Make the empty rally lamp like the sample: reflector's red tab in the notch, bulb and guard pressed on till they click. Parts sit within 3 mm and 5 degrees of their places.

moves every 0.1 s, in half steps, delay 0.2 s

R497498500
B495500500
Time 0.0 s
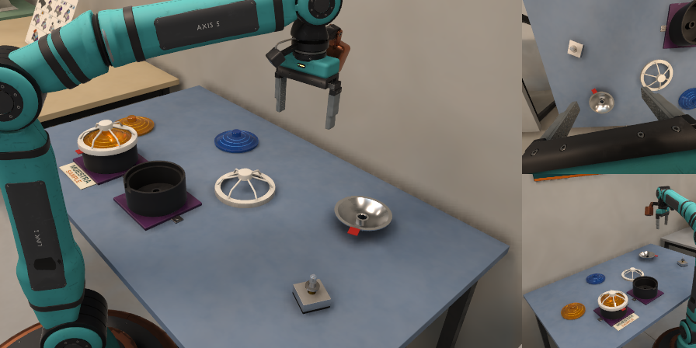C532 R524606473500600500421500562110

B482500500
B468500500
B463500500
B469500500
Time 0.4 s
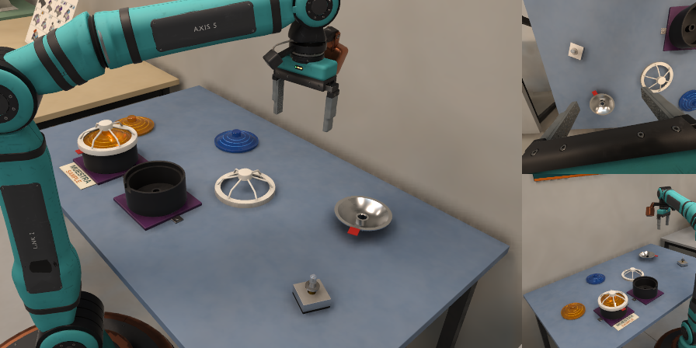C532 R520606468500600500421500562110

R501500504 B484500500
hold
hold
hold
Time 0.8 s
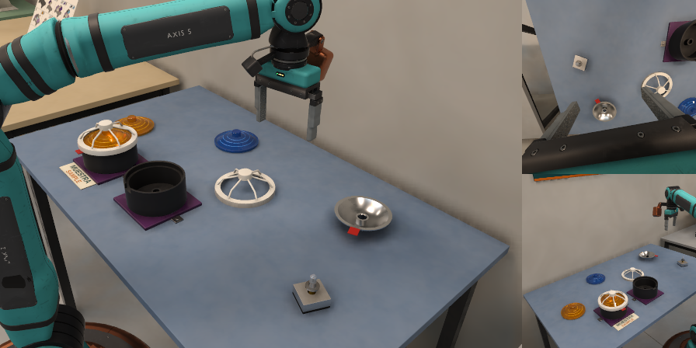C532 R514606461500600500421500562110

hold
hold
hold
hold
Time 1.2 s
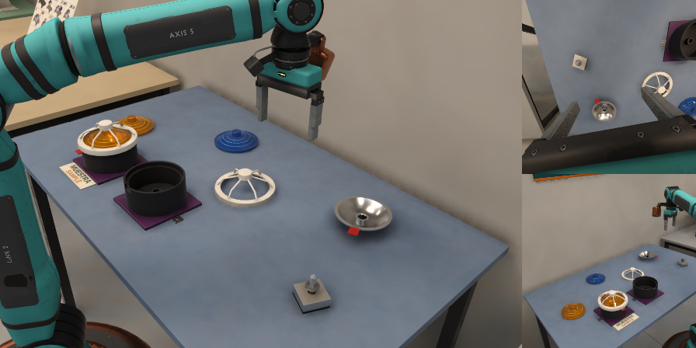C532 R514606461500600500421500562110

R505504503500500500460
R516514510500500500460
R534530524500504500460
R550544534500508500460
R569560545500514500476
R581570552500518500500
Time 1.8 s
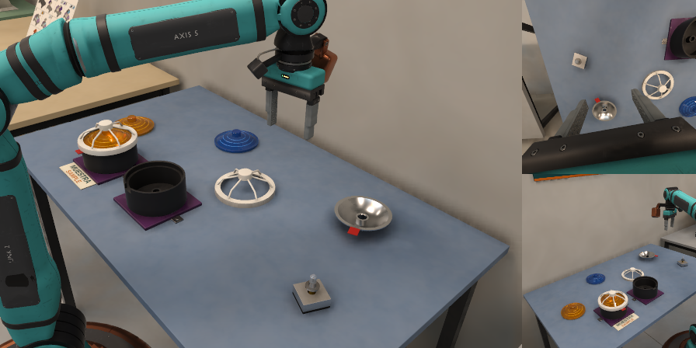C532 R518609464500600500422500563060

R590576557500522500500
R592578560501524499500
R592580559500526497500
R591580558500526497500
